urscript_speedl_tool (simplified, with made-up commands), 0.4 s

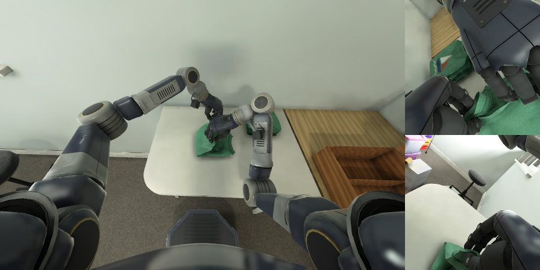R 51 486 326, -19 98 0, -98 -19 -4, 2, tips 16 42 122, 21 58 125, 4 59 125, -13 54 122, -28 56 109. L 47 486 442, -6 100 0, -100 -6 -4, 1, tips 15 -41 123, 21 -57 125, 4 -56 125, -13 -52 122, -28 -54 109. Base. Head 0 54. Camera 1419, 0 81 58, 100 0 0

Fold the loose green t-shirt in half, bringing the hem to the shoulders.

right: speedl(in_tool([0.002, -0.112, 0.065, -0.07, 0.01, 0.00]), a=5)
right: rq_move(255)
right: set_thumb([0.000, 0.000, 0.000])
right: set_index([0.000, 0.000, 0.000])
right: set_middle([0.000, 0.000, 0.000])
right: set_ring([0.000, 0.000, 0.000])
right: set_little([0.000, 0.000, 0.000])
left: speedl(in_tool([0.002, -0.102, 0.080, -0.09, -0.01, 0.00]), a=5)
left: rq_move(255)
left: set_thumb([0.000, 0.000, 0.000])
left: set_index([0.000, 0.003, -0.001])
left: set_middle([0.000, 0.000, 0.000])
left: set_ring([0.000, 0.000, 0.000])
left: set_little([0.000, 0.000, 0.000])
set_base([0.000, 0.000, 0.000])
set_head([0.00, 0.00])
